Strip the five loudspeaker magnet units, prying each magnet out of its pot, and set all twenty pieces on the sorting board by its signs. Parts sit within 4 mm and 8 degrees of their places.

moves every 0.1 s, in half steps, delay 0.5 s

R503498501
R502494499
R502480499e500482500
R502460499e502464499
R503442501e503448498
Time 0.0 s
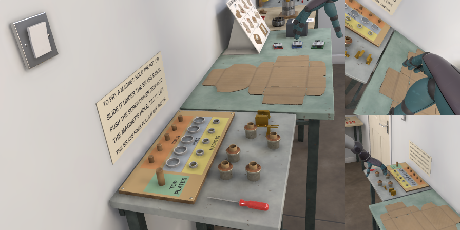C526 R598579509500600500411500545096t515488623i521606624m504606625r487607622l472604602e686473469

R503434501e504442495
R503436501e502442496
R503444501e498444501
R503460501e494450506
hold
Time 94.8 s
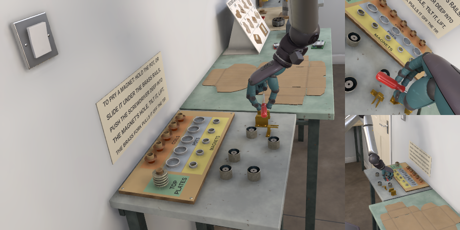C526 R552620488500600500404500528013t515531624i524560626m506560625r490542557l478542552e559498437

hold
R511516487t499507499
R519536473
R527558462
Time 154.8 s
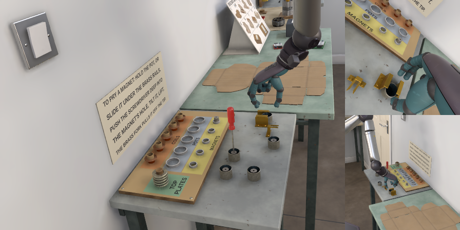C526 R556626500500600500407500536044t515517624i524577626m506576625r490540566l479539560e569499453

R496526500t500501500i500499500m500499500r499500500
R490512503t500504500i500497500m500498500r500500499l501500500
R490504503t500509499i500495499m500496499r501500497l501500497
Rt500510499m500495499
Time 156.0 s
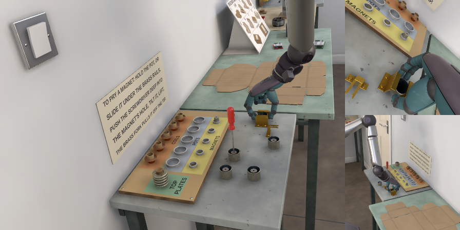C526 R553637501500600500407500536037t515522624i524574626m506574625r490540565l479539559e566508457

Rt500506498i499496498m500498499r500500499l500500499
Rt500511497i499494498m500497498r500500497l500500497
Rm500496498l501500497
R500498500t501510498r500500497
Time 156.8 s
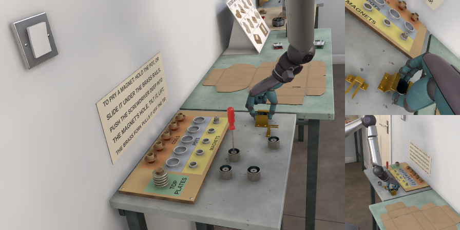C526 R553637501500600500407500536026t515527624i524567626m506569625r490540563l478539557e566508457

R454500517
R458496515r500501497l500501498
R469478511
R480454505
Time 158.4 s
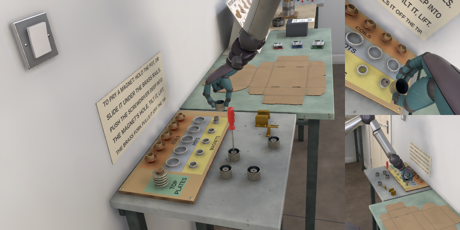C526 R514624509500600499407500536026t515526624i524566626m506568625r490542556l478542551e560506447

hold
hold
hold
R502500499499500494500
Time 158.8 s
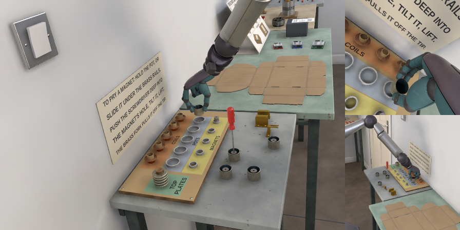C526 R501629510500600499407501536026t515526624i524566626m506568625r490542556l478542551e555515447

R502500499496500489500
R499502498494500481500
R499502498492500477500t502510497r500501500
R501502497493500479500
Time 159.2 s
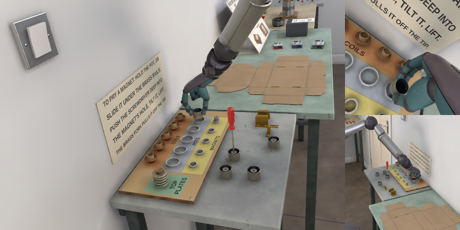C526 R501630510500600500407500536026t515526624i524566626m506568625r490542556l478542551e555516447

R502502499495500482500
R503504498496500489500
R503506501
R498506501
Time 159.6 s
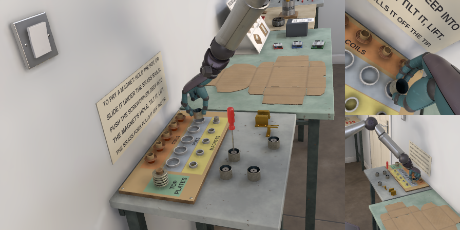C526 R501630510508600496407509536026t515526624i524566626m506568625r490543556l478542551e552519444

R495504503501500502500
R497504502503500510500
R502504499506500519500
R508506498509500525500
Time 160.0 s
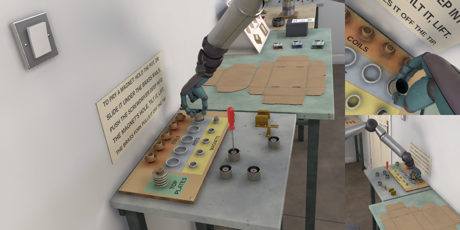C526 R501631510516598494408517536026t516527624i524567626m506568625r490543556l478542551e550523442

R511506496509500525500
R511506496508500518500
R510506497
R507504496503500505500
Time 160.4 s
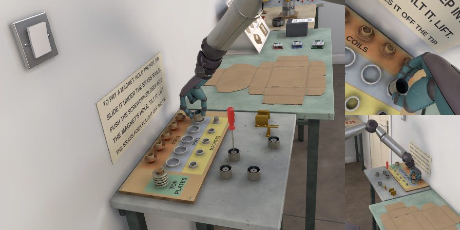C526 R500632510513599495408514536026t516526624i524566626m506568625r490543556l478542551e551523444

hold
hold
R502498499
hold
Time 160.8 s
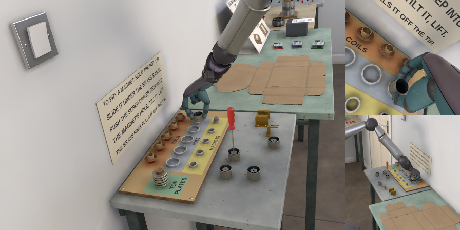C526 R501633510501600499407501536026t516526624i524566626m506568625r490543556l478542551e555518448

hold
Rt500505499i500497499m500498500
Rt500501500i500500501m500499500
Rt500498500i500502500m500502500
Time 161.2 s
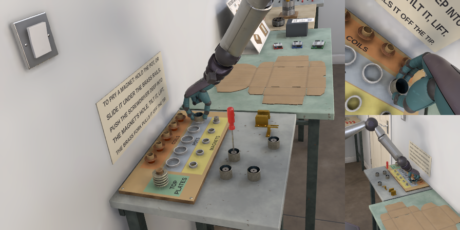C526 R502634510500600500407500536026t516527624i524567626m506568625r490543556l478542551e555518449

Rt500496500i500504500m500504500
Rt500493500i500508499m500507500r500499502l500499501
Rm500505500r500500504l501498505
Ri500504500m500502500r500499505l501499504
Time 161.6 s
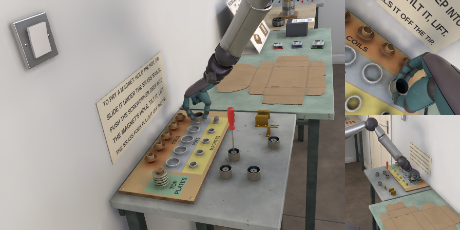C526 R502634510500600500407500536027t516526624i524567626m506569625r490543556l478542551e555518449

Rt499499500r500497505l501498504
R502484499r500497504l500499504
R503454498r500498503l500499504
R512436477499496503500t500499500i500501500m500502500r500500502l500501503
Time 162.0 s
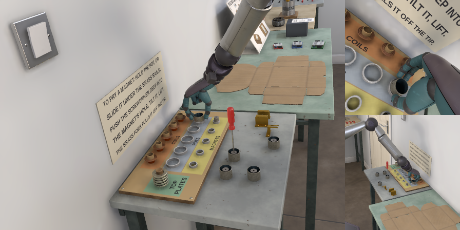C526 R502634510500600500407500536039t516520624i524574625m506575625r490542558l478541552e555518449

R529436442501490506500r500500502l501500502
R546452407500482509500
R555466386501478511500t500499500r500500502
R559476377501476511500
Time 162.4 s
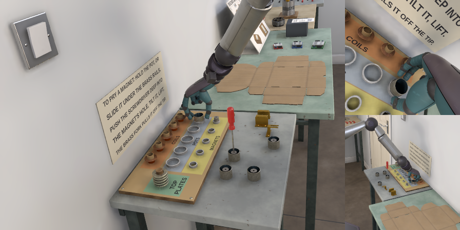C526 R502632510500600500407500536041t515519624i524575626m506575625r490540563l478539558e555517448

R559480374501474511500
R561482373503474510500
R561482373501474511500
R556484385501476511500
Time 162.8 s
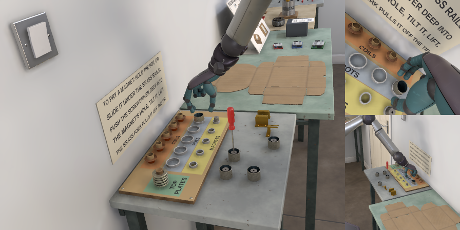C526 R506624501497600500405497530043t515518624i524576626m506577625r490540565l479539560e558507445

R547488402500480509500
R535492432501486506500e500484475
R519494461
hold
